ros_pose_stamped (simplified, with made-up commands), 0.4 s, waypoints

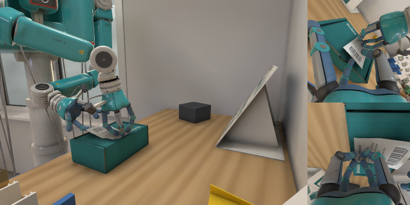R 432 94 865, 2 19 -98, -87 49 7, 17, tips 0 -15 123, 15 0 122, 0 15 123, -16 0 123. L 337 56 886, 83 43 -36, 31 17 93, 26, tips 0 15 123, 94 0 110, 0 -24 126, -96 0 108. Base. Camera 878 -203 1057, -70 68 -20, 70 71 -2
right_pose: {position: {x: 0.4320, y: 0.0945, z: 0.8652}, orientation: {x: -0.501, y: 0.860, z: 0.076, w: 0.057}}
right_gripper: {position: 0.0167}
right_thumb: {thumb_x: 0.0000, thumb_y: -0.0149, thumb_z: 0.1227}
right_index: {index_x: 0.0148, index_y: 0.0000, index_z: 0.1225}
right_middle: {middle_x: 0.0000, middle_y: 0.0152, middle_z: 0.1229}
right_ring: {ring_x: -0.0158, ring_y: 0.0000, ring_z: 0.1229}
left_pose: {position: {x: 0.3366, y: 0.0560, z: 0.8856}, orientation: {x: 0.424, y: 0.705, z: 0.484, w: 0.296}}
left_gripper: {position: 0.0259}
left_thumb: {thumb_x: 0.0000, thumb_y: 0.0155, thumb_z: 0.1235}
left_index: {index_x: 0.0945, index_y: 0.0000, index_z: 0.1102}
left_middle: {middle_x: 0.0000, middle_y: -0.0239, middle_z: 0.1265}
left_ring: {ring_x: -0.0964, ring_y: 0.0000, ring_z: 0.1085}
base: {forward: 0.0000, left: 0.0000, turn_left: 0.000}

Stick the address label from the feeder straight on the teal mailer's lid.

right_pose: {position: {x: 0.4321, y: 0.0932, z: 0.8559}, orientation: {x: -0.501, y: 0.860, z: 0.078, w: 0.057}}
right_gripper: {position: 0.0269}
right_thumb: {thumb_x: 0.0000, thumb_y: -0.0249, thumb_z: 0.1267}
right_index: {index_x: 0.0268, index_y: 0.0000, index_z: 0.1274}
right_middle: {middle_x: 0.0000, middle_y: 0.0161, middle_z: 0.1229}
right_ring: {ring_x: -0.0152, ring_y: 0.0000, ring_z: 0.1227}
left_pose: {position: {x: 0.3061, y: 0.0539, z: 0.8903}, orientation: {x: 0.463, y: 0.694, z: 0.458, w: 0.308}}
left_gripper: {position: 0.0174}
left_thumb: {thumb_x: 0.0000, thumb_y: 0.0152, thumb_z: 0.1235}
left_index: {index_x: 0.0967, index_y: 0.0000, index_z: 0.1085}
left_middle: {middle_x: 0.0000, middle_y: -0.0150, middle_z: 0.1222}
left_ring: {ring_x: -0.0959, ring_y: 0.0000, ring_z: 0.1088}
base: {forward: 0.0000, left: 0.0000, turn_left: -0.001}
